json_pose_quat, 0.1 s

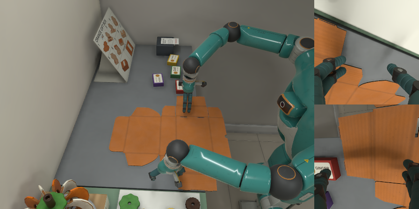R 542 -201 53, 1 -23 -97, -1 97 -23, 126, tips 0 -75 146, 12 74 147, -12 74 147. L 636 242 41, 15 -25 -96, 93 37 5, 75, tips 0 46 146, 12 -45 147, -12 -46 147. Base. Camera 639 808 920, 4 -74 -67, -100 -5 0
{"right": {"position": [0.542, -0.201, 0.053], "rotation": [0.004, -0.006, 0.994, -0.114], "gripper": 0.126, "thumb": [0.000, -0.075, 0.146], "index": [0.012, 0.074, 0.147], "middle": [-0.012, 0.074, 0.147]}, "left": {"position": [0.636, 0.242, 0.041], "rotation": [0.136, 0.559, 0.816, -0.060], "gripper": 0.075, "thumb": [0.000, 0.046, 0.146], "index": [0.012, -0.045, 0.147], "middle": [-0.012, -0.046, 0.147]}, "base": [0.000, 0.000, 0.000]}

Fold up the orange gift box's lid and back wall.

{"right": {"position": [0.503, -0.157, 0.046], "rotation": [-0.001, -0.006, 0.996, -0.083]}, "left": {"position": [0.633, 0.238, 0.039], "rotation": [0.150, 0.451, 0.870, -0.135]}}
